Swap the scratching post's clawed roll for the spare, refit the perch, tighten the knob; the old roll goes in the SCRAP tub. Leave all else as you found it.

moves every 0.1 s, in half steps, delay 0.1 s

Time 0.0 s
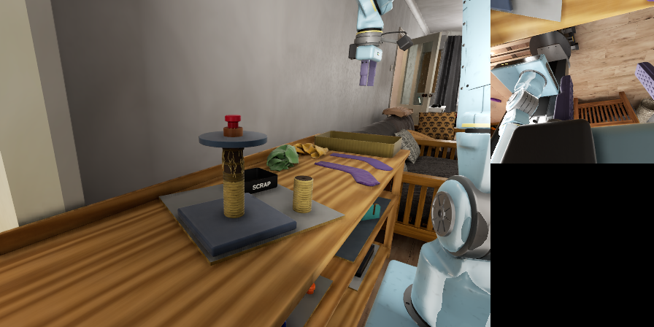C515 R580498438500600501561499579072e589447356

hold
R492500501500524500500
R479502503500560500500
R461506507500578500500
R444508511500580500500
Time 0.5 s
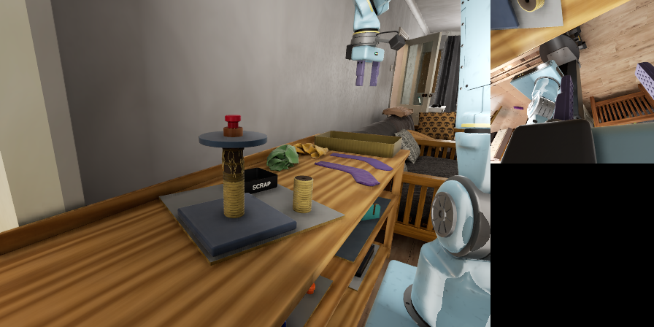C515 R577499439500600501581500559072e589447357

R434508511498576499500
R428510508498574499500
R422510506501574498500
R421510505501574498500
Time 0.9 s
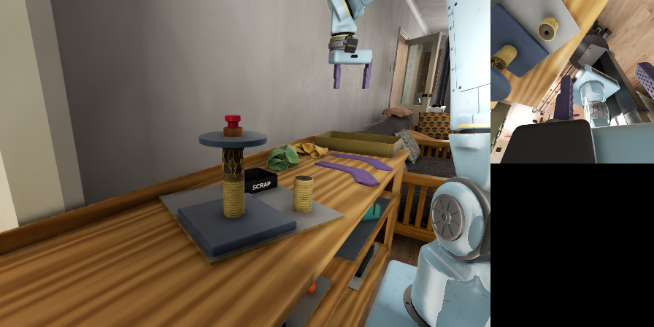C515 R560501441501600501600499498072e584448362

R422512501500574500500
R422512498500576500500
R421512495500576500500
R423512493502574501500
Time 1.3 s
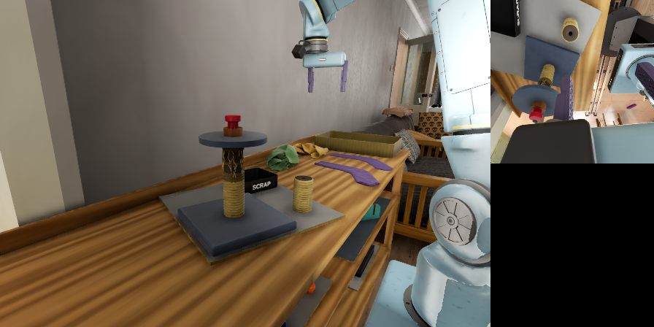C515 R542503440501600500583499444072e579450367

R422512488502576501500
R422510482500576500500
R421512479500576500500e471508513
R422512475500578500500e472508508
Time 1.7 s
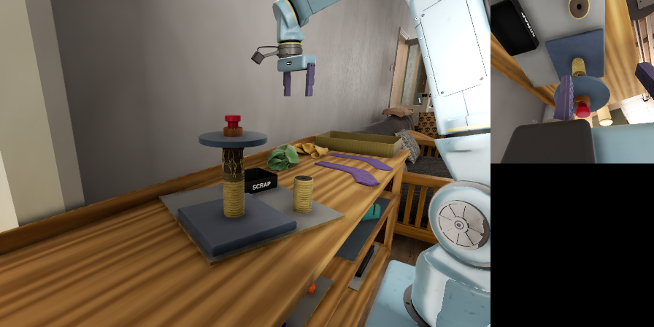C515 R525506436501600500539500408072e572452370

R426512470502578501500e469508503
R429512467502578501500
R430512463500578500500
R433512458500578500500
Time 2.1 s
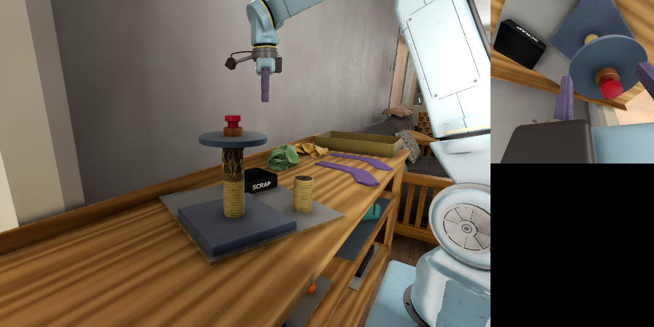C515 R508509429500600500480500402072e564453370

R441512459502580501500
R454508468503584500500
R469506477500582500500
R485504487500556500500
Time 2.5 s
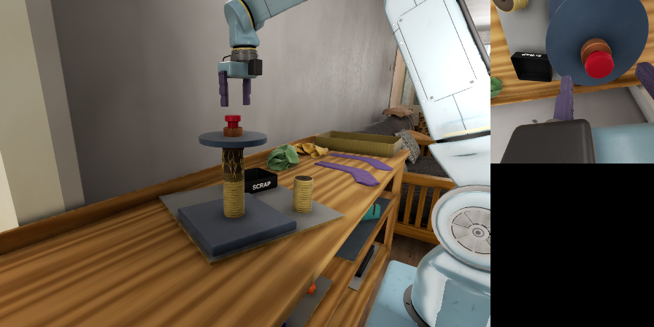C515 R498511422500600500427500432072e558454367

hold
hold
hold
R498510499500500500483
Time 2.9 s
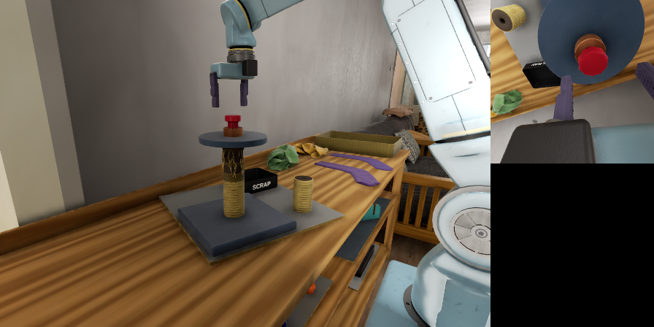C515 R497511421500600500421500439072e558454367

R495522496
R494538495
R494548495
R494542495
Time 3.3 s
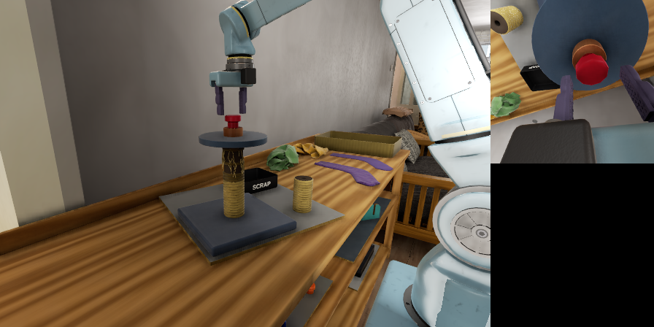C515 R496518420501600500421501439055e557455367

R495528496499500502476
R498512499
hold
R500500500
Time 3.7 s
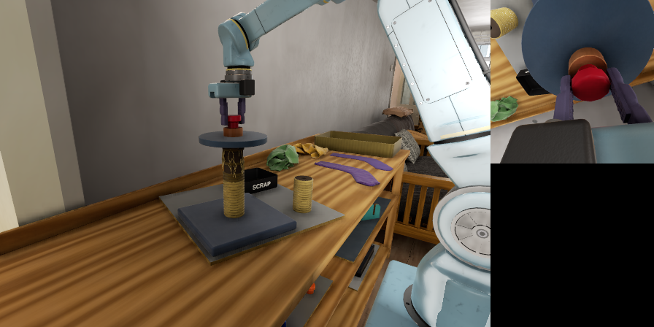C515 R496522420500600500421500439039e556455367

R500500500
hold
R500500500502496501490
R497500503502476501500
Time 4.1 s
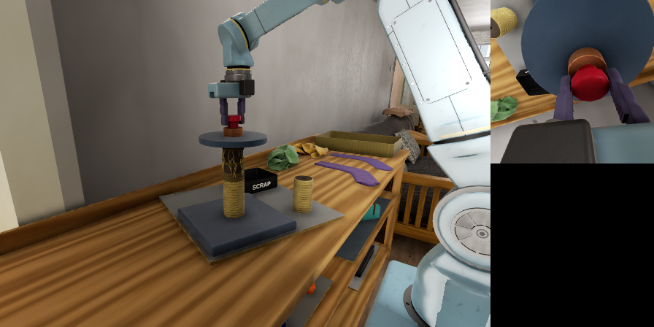C515 R495522420500600500421500438039e556455367

R495500506500450500500e504504517
R491500508500424500500
R487500510500406500500
R484500507500396500500
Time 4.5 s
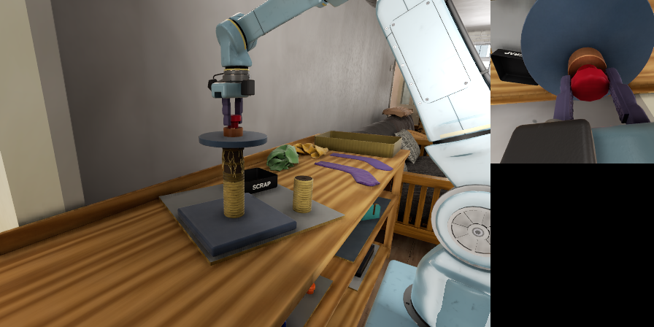C515 R493522421500600500463500407038e557456371

R482500503500392500500
R483500499500394500500
R483500496499392502500e504508524
R484500492499394502500e505508522
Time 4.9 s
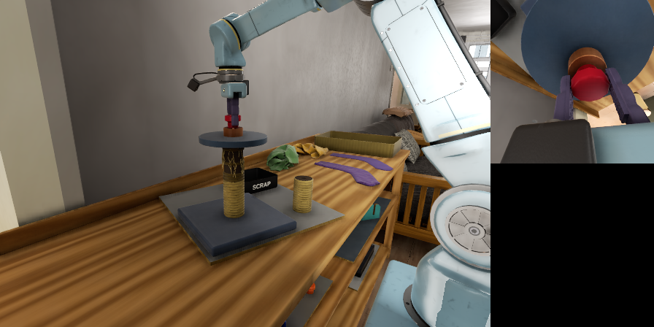C515 R490522421500600500542500409038e557458375

R486500489499392502500e504506517
R487500487498392499500e504506514
R491500485498394499500e507504514
R494500482498394499500
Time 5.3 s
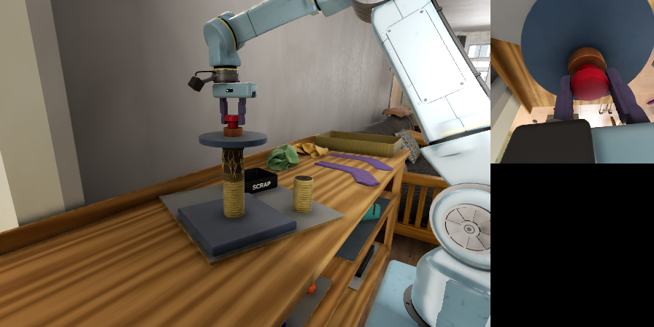C515 R487522419500600501591501459038e557459378

R498500483498392499500
R501500483498392499500
R504500483498390499500
R508500484498392499500e520500511
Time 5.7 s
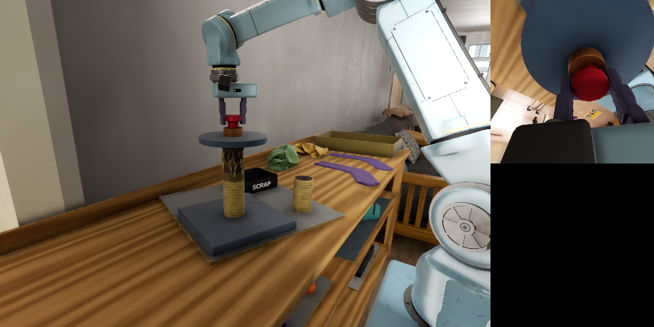C515 R488522414499600501588500547038e561458379

R511500486498392499500e523500513
R515500489498390499500e524500512
R515500491498394499500e522500511
R517500496498396499500e521502512
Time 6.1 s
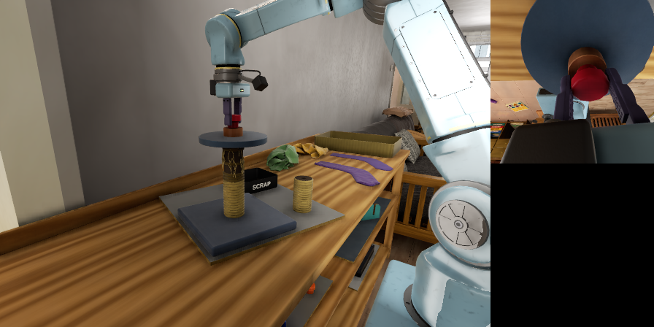C515 R491522412500600500527500596038e566458382

R517500498498396499500e523504513
R516500503498396499500e523506516
R515500504498396499500e522506521
R514500509498396499500e519508524
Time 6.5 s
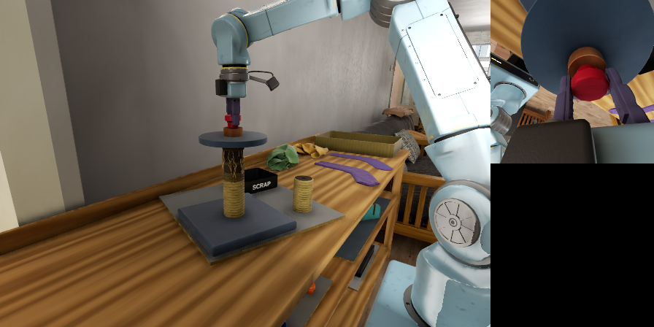C515 R494522412500600501459499591038e569459384

R512500510498398499500e518512525
R508498512498400499500e517516527
R507498514498400499500e515522535
R504498514498400499500e513528544
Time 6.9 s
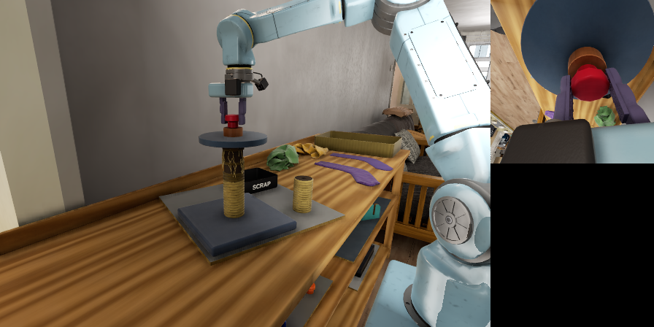C515 R496522415500600501407499537038e574461389

R499498514498398499500e512546564
R496498515498398499500e511564581
R495498512498418499500e503554562
R495498506498448499500e496528527
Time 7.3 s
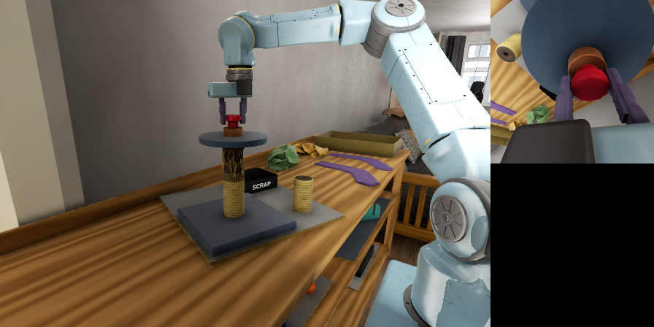C515 R496522419499600501409500459038e577473406

R496498502498472499500e494510508
hold
R498498499498498499500
hold
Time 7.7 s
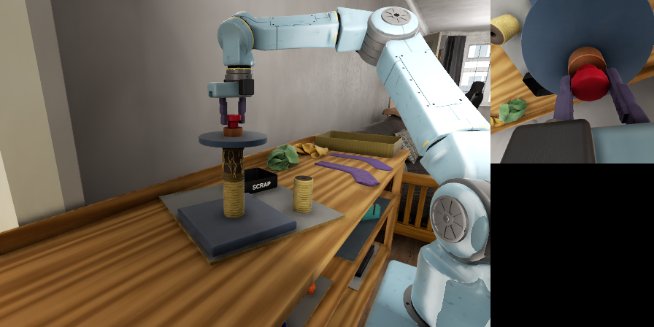C515 R496522419499600500415500447038e577475407

R498498499500500500510
R500498497500504500508
R500498497498510499500
R502498494498526499500
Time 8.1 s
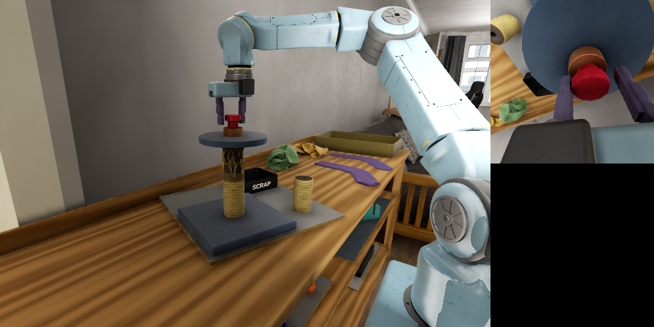C515 R496522420499600500414500449046e577475407

R505500491500546500500
R507500485500570500500e501468467
R504502483500590500500e492440431
R501502480500602500500e482432412
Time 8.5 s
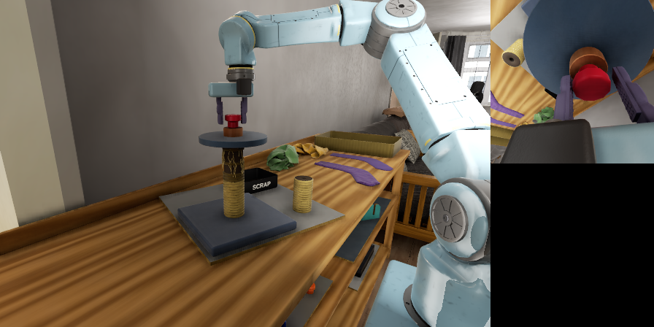C515 R497522417500600500400500497047e577467398

R498500480500600500500e481454432
R494498485500600500500e485476459
R491500485500600500500e484486472
R486500486500600500500e482488475
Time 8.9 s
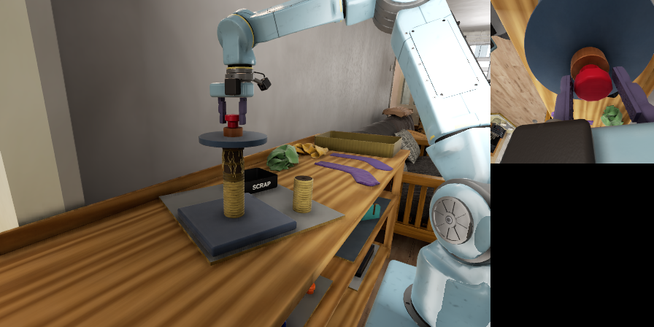C515 R496522413500600500420500560047e574461389

R483500489501602498500e478490477
R481500492501604498500e475492480
R481500495500604500500e477496484
R482500500500604500500e475498487
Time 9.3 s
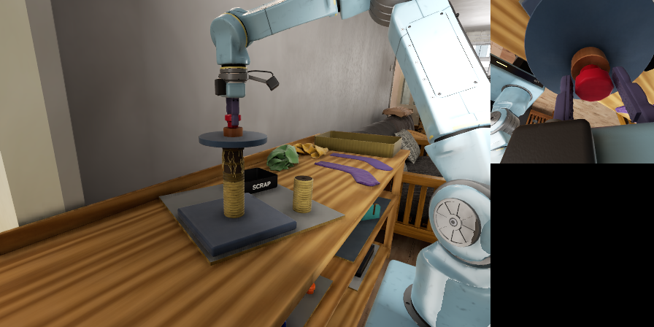C515 R492522411500600500495500600047e568458383

R481500505501602498500e475500490
R479500506501604498500e474502491
R483500512500606500500e475504492
R484500516500608500500e477504494
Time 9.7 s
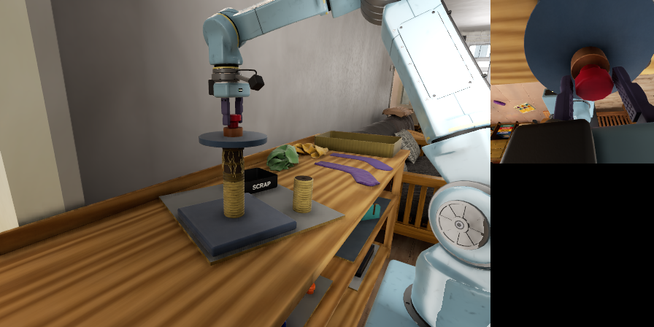C515 R488522412500600500559500581047e564458381

R488500518501608498500e478504495
R492500519501610498500e481504495
R496500520500608500500e484502494
R501500521500608500500e487500494
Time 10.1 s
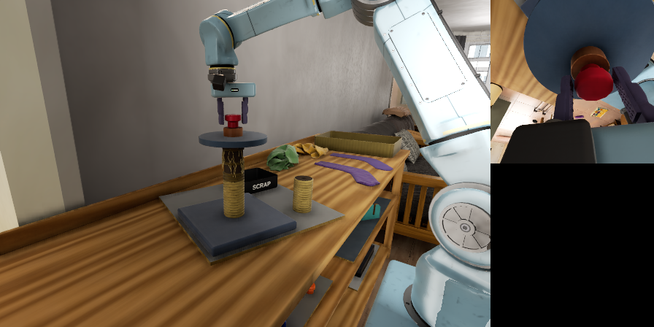C515 R486522416500600500599500511047e559459380

R505500522500610500500e491500492
R509500520501610498500e493498489
R513500519501608498500e496496489
R517500514500608500500e500494487
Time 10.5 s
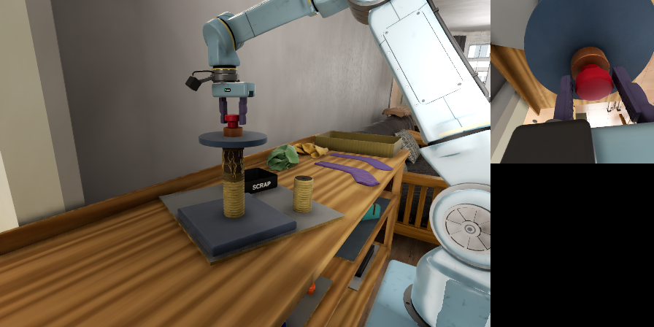C515 R488522421500600500569500427047e556459378

R520500511500608500500e501492483
R521500507501610498500e502492481
R520500501501610498500
R521500497500608500500
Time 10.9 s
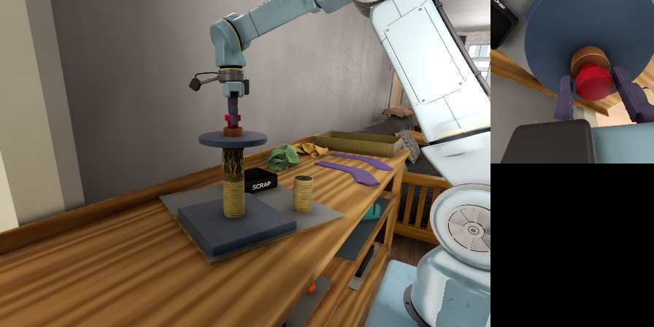C515 R492522423500600500504500400047e556458375

R521500494502606501500
R516500493500588500485
R508500491500560500500
R498500493500520500500
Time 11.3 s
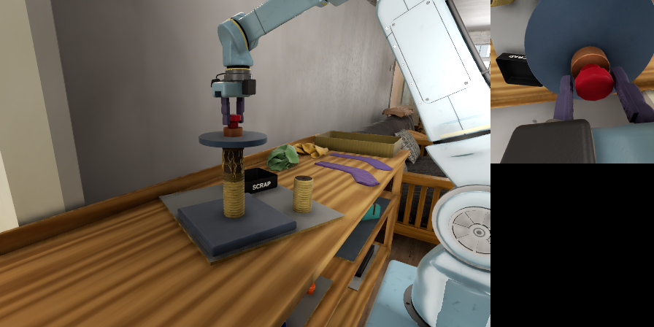C515 R495522420500600500434499425040e557455369

R497500503501476498500
R492500506500438500500
R486500507500412500500e502508523
R485500506500402500490e502508525
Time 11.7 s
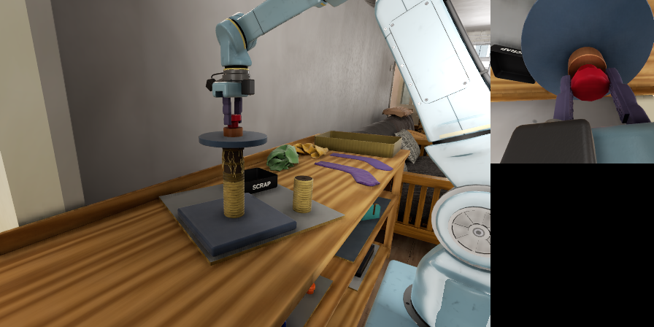C515 R493522421500600500467500405039e557456371

R483500502500394500500e502510523
R483500499500394500500
R483500496499392502500
R485500493499394502500
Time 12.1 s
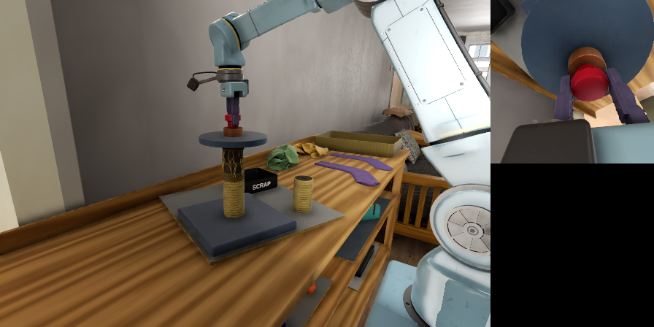C515 R490522421500600500546500411038e557458376

R486500489499392502500
R487500487500392500500
R491500485500392500500e510502516
R496500483499392502500e514502514
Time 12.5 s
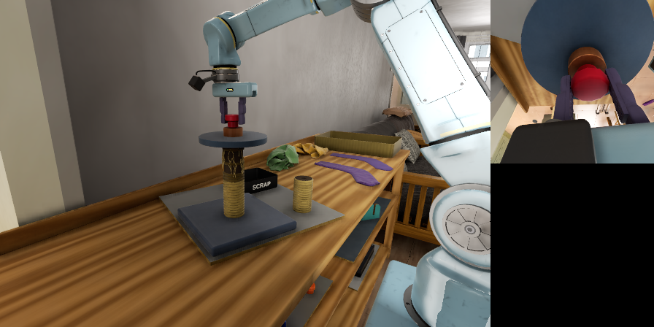C515 R487522418500600500596500473038e558459378

R498500483499394502500e514500509
R501500483500392500500e515500507
R506500484500392500500e518498510
R510500485499392502500
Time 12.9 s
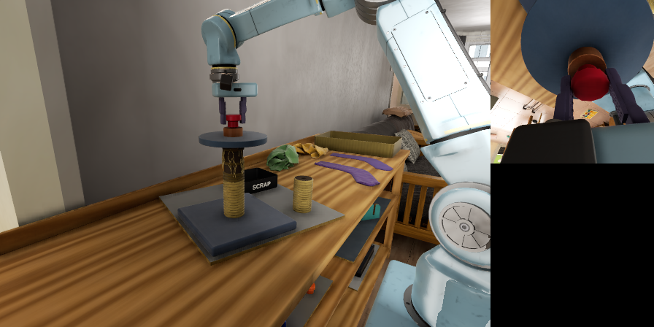C515 R488522414500600500587500550038e561459380

R511500486499392502500
R513500490498394499500
R515500491498396499500
R517500496499396502500e526502516
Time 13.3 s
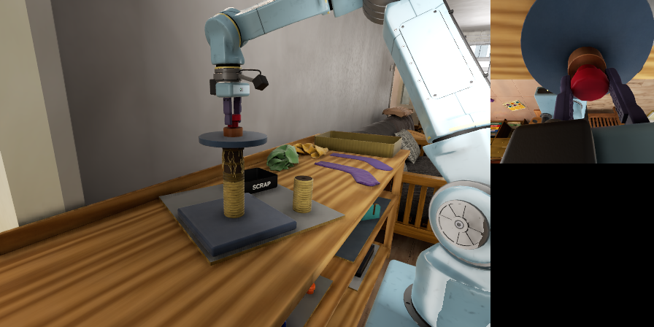C515 R490521412500600500533499594038e564458381

R517500498499396502500e528506520
R516500503497398500500
R515500504497398500500
R515500507498398499500
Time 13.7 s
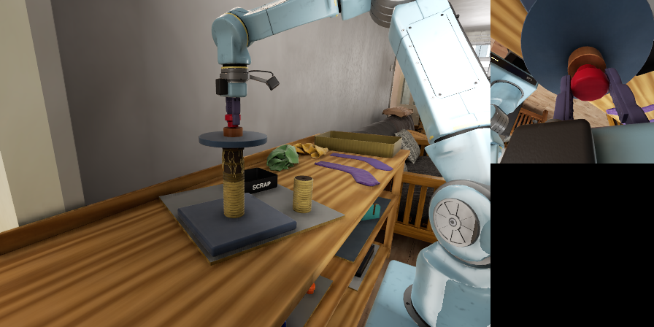C515 R494521413499600501449499586038e571459385

R512500510498400499500e518514528
R510498510498400499500e516518534
R507498514498400499500e514522540
R504498514498400499500e513532550
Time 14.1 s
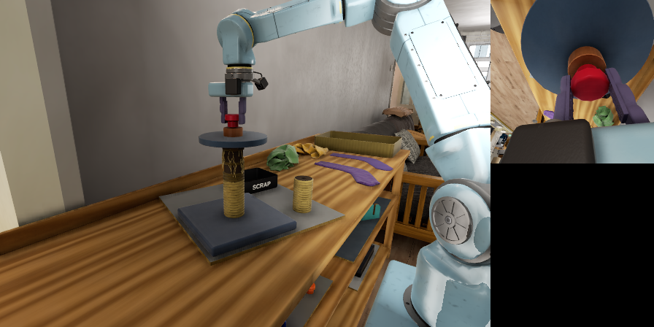C515 R497521416499600501404499527038e575463392

R500498513497402497500e512550570
R497498513497402497500e508566582
R494498513498406499500e501564568
R494498511500426500500e494542542
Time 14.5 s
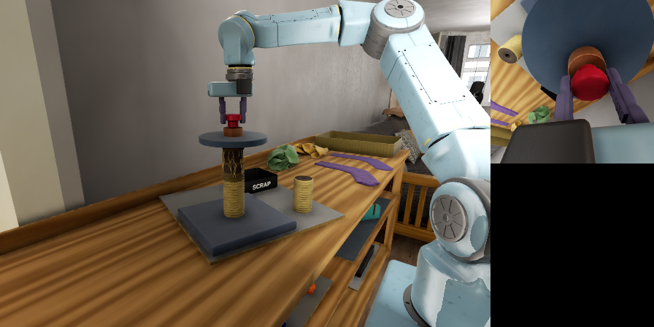C515 R496522419500600500407500464038e577471404

R493498505500452500500e492518516
R496498502500474500500
R497498500500490500500
hold
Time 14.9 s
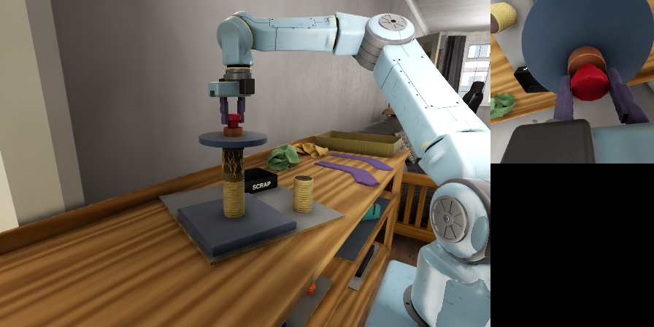C515 R496522420500600500423500436038e577477409

hold
R500498497500506500510
R501498498500514500509
R504498495500532500500
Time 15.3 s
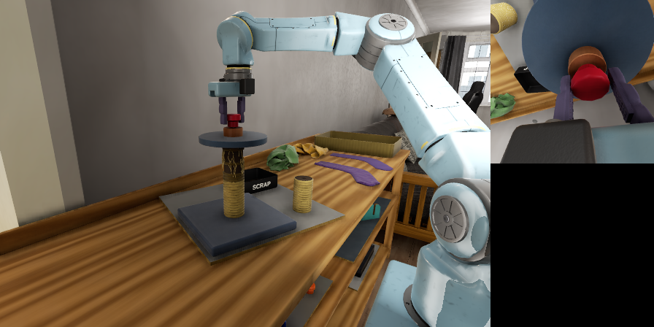C515 R496522420500600500421500438046e577477409

R508498491500552500500
R507500485500574500500e505464465
R507502482500592500500e496436429
R504502480500602500500e484424406
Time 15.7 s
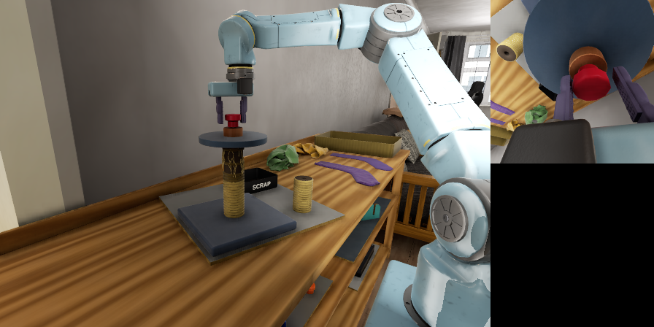C515 R497521417500600500401500488047e577469401

R500500482500600500500e481444422
R496498483500602500500
R493500484500602500500
R489500485500602500500
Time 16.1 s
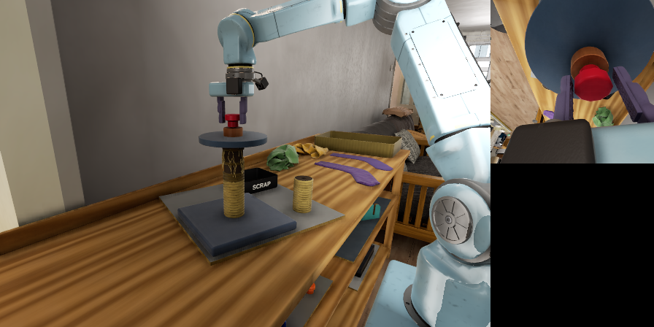C515 R496521413500600500420500560047e573460388

R486500489501600498500
R482500490501602498500e478494482
R479500493502604501500e479496488
R480500499502604501500e477498487
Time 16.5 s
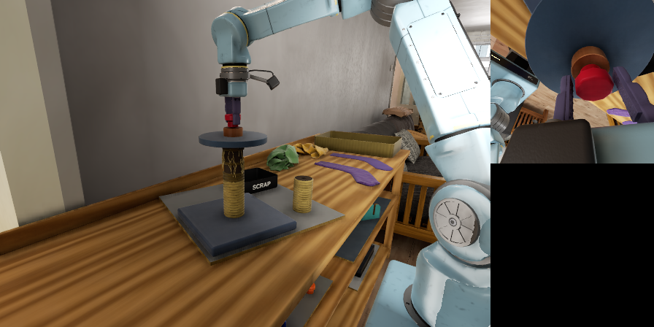C515 R493521411500600500484500599047e569458383

R479500501500606500500e473500486
R481500505500606500500e472502490
R481500510501606498500e474502494
R484500513500606500500
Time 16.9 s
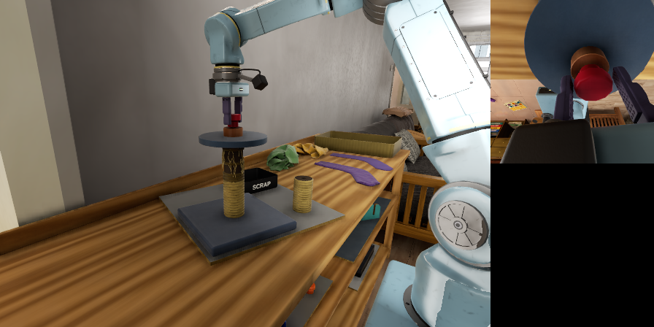C515 R489521412500600500559500581047e563458381

R486500517500608500500
R492500519500608500500
R493500521500608500500
R498500522500610500500e486504499
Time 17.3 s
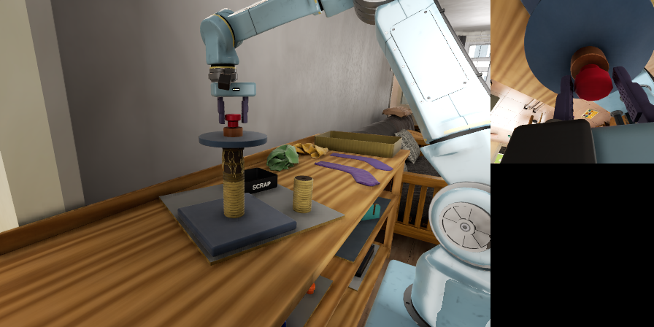C515 R486521416500600500598500521047e560459379

R503500521501610498500e490504500
R509502520500610500500
R510500519500608500500
R516498516500610500500
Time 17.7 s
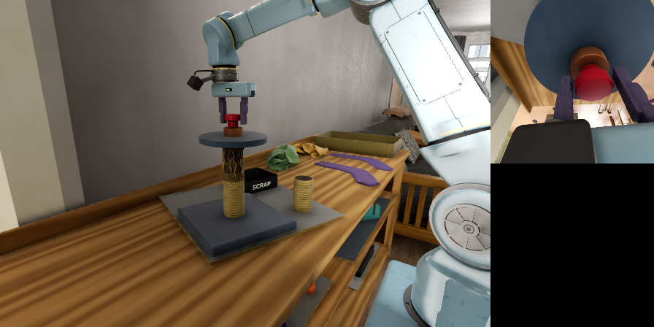C515 R488521421500600500575500434047e556459378

R518500512500610500500
R519500508500610500500
R520500504500606500500
R521500499500606500500e506490484
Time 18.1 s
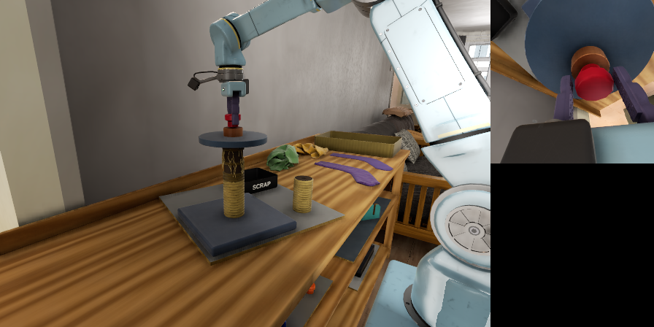C515 R491521422500600500513500401047e556458375

R521500497501604498500e508490484
R515500494501590498484
R509500489500564500500
R501500493500526500500
